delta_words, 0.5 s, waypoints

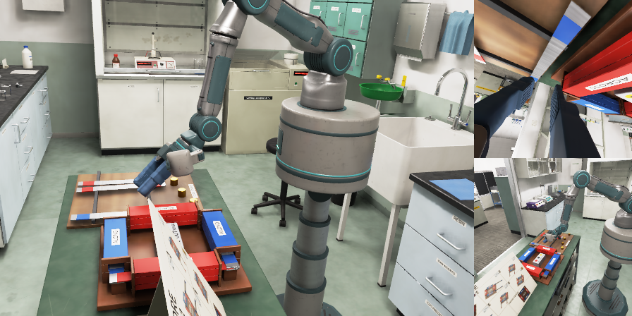R -229 505 1061, -64 67 -36, 49 0 -87, 34. Base. Camera 1492, 2 35 94, 100 -6 0

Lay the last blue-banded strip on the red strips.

R left 30 down 50 near 4 cw 14 B500500500
